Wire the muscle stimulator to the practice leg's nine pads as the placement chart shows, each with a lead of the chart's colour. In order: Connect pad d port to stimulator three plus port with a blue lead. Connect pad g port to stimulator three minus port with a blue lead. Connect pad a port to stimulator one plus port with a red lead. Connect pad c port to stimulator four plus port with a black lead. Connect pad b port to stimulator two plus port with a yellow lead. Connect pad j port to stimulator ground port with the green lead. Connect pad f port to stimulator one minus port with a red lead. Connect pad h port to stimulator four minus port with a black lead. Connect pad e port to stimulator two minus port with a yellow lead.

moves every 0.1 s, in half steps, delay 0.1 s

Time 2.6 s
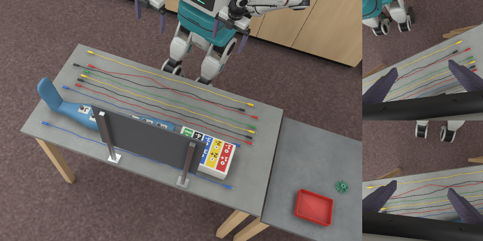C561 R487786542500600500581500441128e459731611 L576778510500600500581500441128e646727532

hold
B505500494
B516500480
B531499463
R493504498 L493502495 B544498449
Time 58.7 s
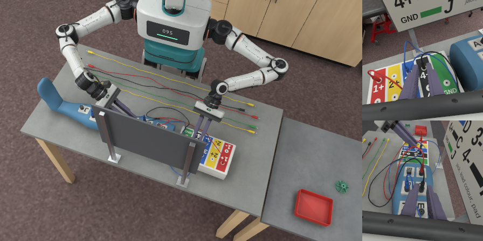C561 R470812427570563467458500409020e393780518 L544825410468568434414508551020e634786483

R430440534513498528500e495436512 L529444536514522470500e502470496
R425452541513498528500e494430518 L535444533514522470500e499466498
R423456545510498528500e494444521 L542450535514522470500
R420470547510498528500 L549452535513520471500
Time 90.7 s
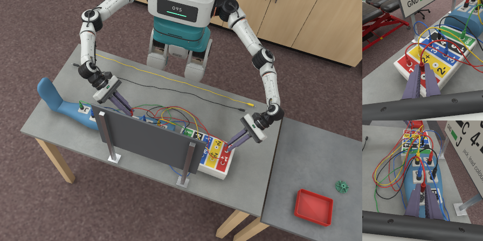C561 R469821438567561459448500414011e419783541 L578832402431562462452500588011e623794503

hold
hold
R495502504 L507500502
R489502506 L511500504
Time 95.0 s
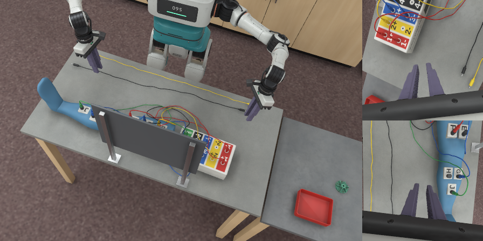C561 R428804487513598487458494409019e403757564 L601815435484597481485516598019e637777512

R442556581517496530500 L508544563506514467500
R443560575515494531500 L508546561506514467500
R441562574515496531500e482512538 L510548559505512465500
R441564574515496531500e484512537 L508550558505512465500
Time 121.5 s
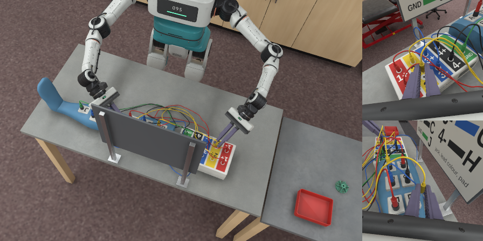C561 R464823421562554442431501427011e427788535 L567832407440561449435500576011e634794511

R498496533
R499496524
R502498512
R501500504
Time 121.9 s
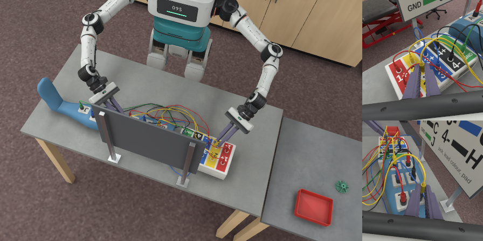C561 R463822428561554442431500428011e418789542 L567832407440561449435500576011e634794511

hold
hold
R501504489500502500500
R499508477500504500500
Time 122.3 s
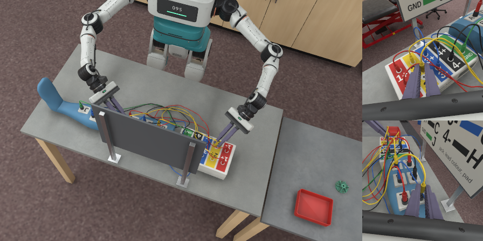C561 R463822428561554442431501427011e418789542 L567832407440561449435500576011e634794511

R495516468500510500500
R485520463498516501500
R476524461500518503500
R471524459500520500500
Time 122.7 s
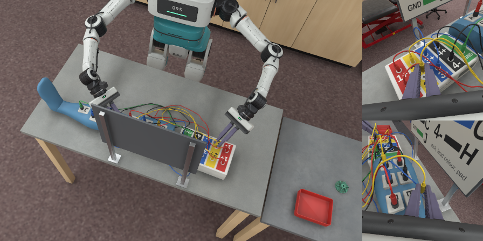C561 R460826420555554436424500435011e424790538 L567832407440561449435500576011e634794511

R473520458500518500500
R477516462500514500500
R488506476498510501500
R499498496498502501500
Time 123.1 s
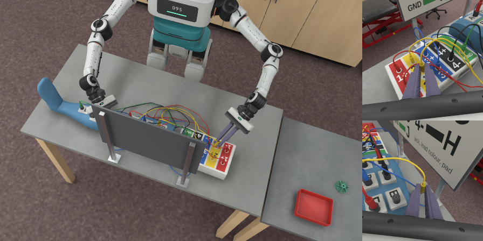C561 R456830412548554431418500443011e430791534 L567832407440561449435500576011e634794511

R512486527500492500500
R523472551500482500500
R529468561500478500500e448488532
R530468558502476499500e463486528
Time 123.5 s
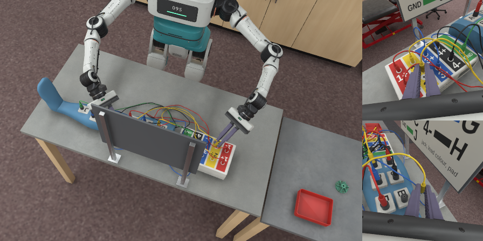C561 R459825419553554435423499437011e424790538 L567832407440561449435500576011e634794511

R522478546502480499500e477492516
R513490531502486499500
R505496516500492500500
hold
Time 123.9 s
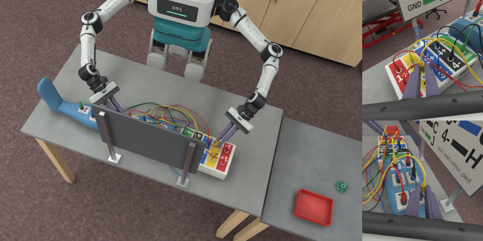C561 R463822428561554442431500428011e418788542 L567832407440561449435500576011e634794511

hold
hold
R504502505506500513500
R508502509513500528500
R510504510515500534500
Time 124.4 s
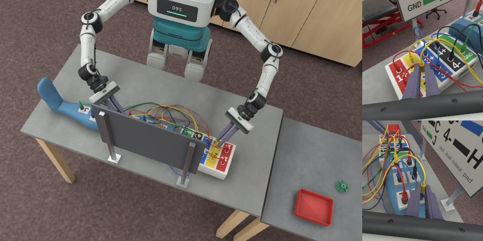C561 R464822428559557443432498427011e418787542 L567832407440561449435500576011e634794511

R509506505515500534500
R507508499514500530500
R505506496510500525500
R502504493505500516500
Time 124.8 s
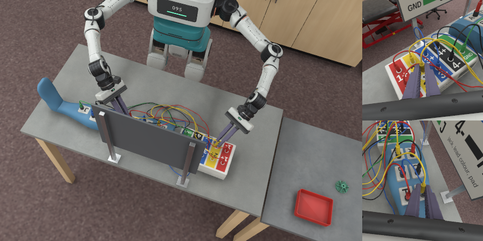C561 R466823430543576451433490426011e424777537 L567832407440561449435500576011e634794511

R500500490
R500502490
R499502493500500497500
R496502495494502487500
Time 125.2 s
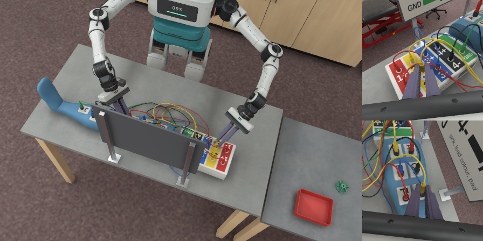C561 R466823428538580453434487426011e429775534 L567832407440561449435500576011e634794511

R494502499490500475500
R491502502487500469500
R493504504487500469500
R495504504485500469500
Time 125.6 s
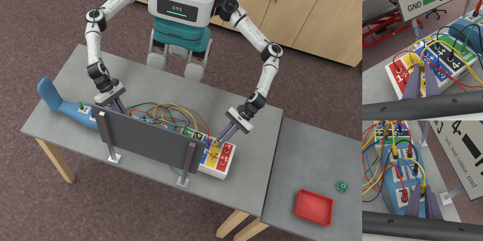C561 R465824427549570448432493427011e423781537 L567832407440561449435500576011e634794511

R494506502486500470500
R496504501492500481500
R500504500
hold
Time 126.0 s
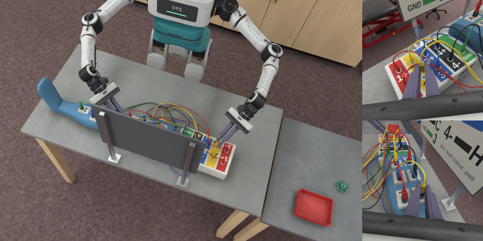C561 R463824428562553442431500427011e418790542 L567832407440561449435500576011e634794511

hold
L507504505497500505500
L514510507492500509500
R500508500 L512516505
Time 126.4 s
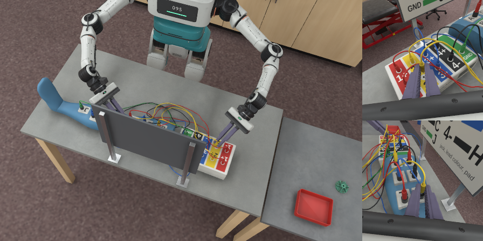C561 R463824428562553442431500427011e418790542 L567832407439560448435500576011e635794512

R500512500500500500500 L504520502
R500524500 L500530500
R500534500 L500540500502500499500
R500534500504500502500 L500544500
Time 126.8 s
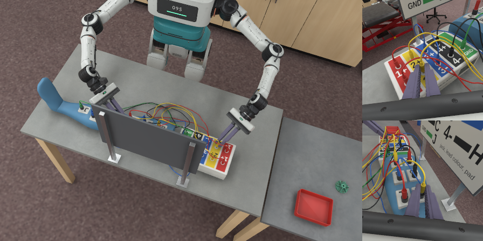C561 R463825428562552441431500427011e418792543 L569836408437556446435500576011e637797515

R500536500 L500538500
R500522500 L500522500
R500500500504498502500 L500500500505500496500
R500496500 L500498500503500497500
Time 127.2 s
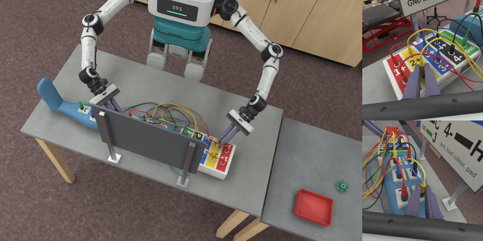C561 R463827428562552441431500428011e418793543 L568838408437556446435500576011e636798515

R500496500501500502500 L500496500
hold
hold
R500496500500500500510 L500496500498500501510
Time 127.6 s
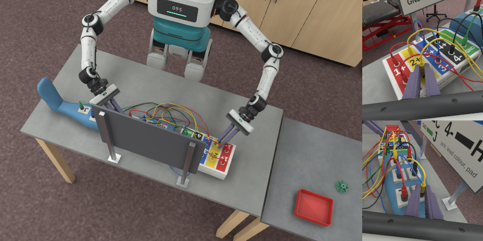C561 R463827428562553442431500427011e418792542 L568838408438557447435500576011e636797514

R500496500500500500508 L500496500498500501509
hold
hold
hold
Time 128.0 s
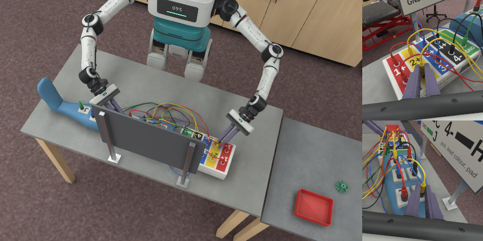C561 R463826428562553442431500427019e418791542 L568838408438557447435500576011e636797515

hold
hold
hold
L501502502
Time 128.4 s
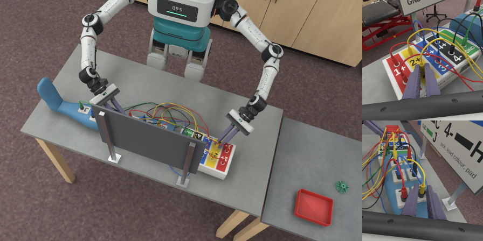C561 R463826428562553442431500427019e418791542 L568837407437556446435500576020e636797515

hold
R500500503 L503500503
R489486514 L517480517
R476470527500500500521 L531458532500500500520
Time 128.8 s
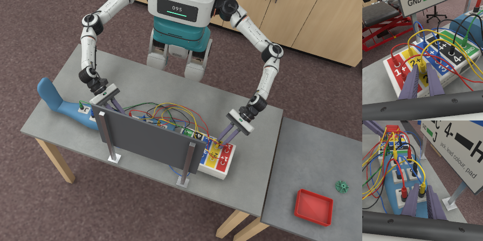C561 R463826428562553442431500427019e418791543 L569837408437557446435500576020e637797515

R467456542 L541440544
R467448551 L545430551
R469446554 L546424553
R473444556 L542422551
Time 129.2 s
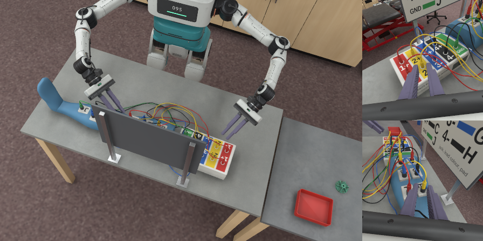C561 R456816438561553442431500428040e406787553 L578823418438556446434500575030e648788526

R476440556 L538418549
R479438553500498500540e469468544 L535418549502502499540
R486438543 L529416541
R490442532 L523424531501500502500
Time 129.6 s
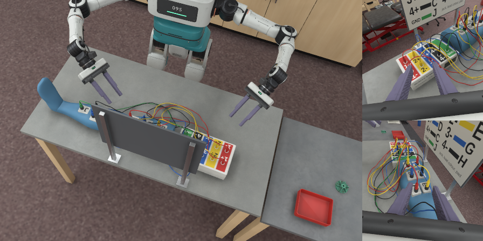C561 R452805449561553442431500427061e400782561 L586807428438557446435501576060e653783534

R495464517502500499500 L513454515
hold
hold
hold
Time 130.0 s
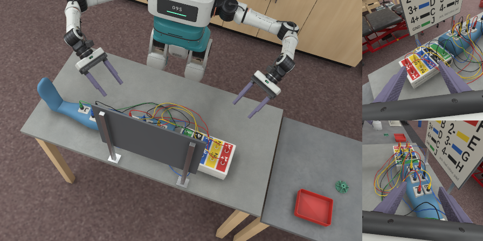C561 R450796453562553442431500428080e399779564 L589797432438557446434500576080e654781536

hold
hold
hold
hold
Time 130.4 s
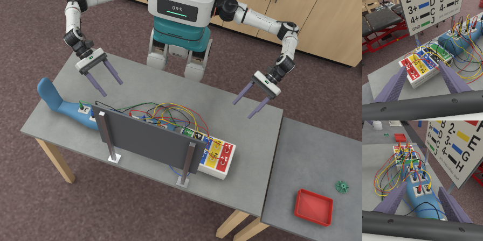C561 R450797453562553442431500427080e399779564 L589797432438557446435500576080e654781536

hold
hold
hold
hold
